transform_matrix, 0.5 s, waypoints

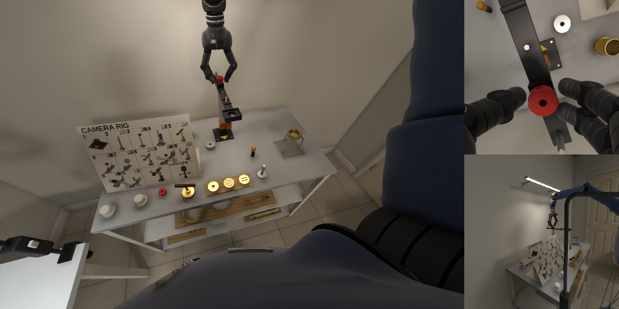R 800 -116 343, 0 -1 -100, 34 94 -1, 34, tips 0 -29 176, 15 28 178, -15 28 178. Base. Camera 131 -21 659, 61 -13 -78, -22 -98 0
matrix: -0.940 0.342 -0.003 0.800 0.342 0.940 -0.013 -0.116 -0.002 -0.013 -1.000 0.343; gripper: 0.034; thumb: 0.000 -0.029 0.176; index: 0.015 0.028 0.178; middle: -0.015 0.028 0.178
base: 0.000 0.000 0.000

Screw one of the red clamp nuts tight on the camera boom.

matrix: -0.799 -0.602 0.000 0.803 -0.602 0.798 -0.012 -0.116 0.007 -0.010 -1.000 0.344; index: 0.015 0.027 0.178; middle: -0.015 0.027 0.178
